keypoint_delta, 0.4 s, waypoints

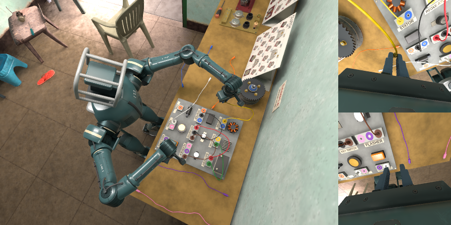R -102 1050 174, -10 99 5, -42 0 -91, 27. L 220 1038 468, -3 100 6, -94 -1 -35, 10. Base. Camera 1231, -8 93 36, 100 9 0

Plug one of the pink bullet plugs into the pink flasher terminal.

R444555375422472538421472539 L466491388544495436523494433 B500500500
